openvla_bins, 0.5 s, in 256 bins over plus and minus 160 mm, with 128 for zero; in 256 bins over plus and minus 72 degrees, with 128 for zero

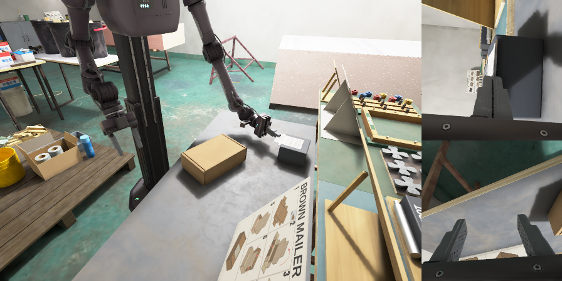R -288 29 761, 34 92 19, 71 -39 58, 63. L 305 -23 971, 58 53 -62, -6 79 62, 0. Base. Camera 605, 0 -83 -56

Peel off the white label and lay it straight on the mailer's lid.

128 128 128 128 128 128 145 129 119 122 128 128 128 0 128 128 128
